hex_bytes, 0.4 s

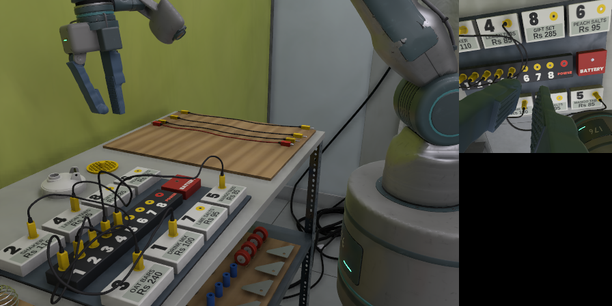R -204 197 731, 13 99 -8, 74 -5 67, 18. Base. Camera 1283, 0 36 93, 100 0 0

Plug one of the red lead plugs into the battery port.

92FC7890556E908C86CE0800800800
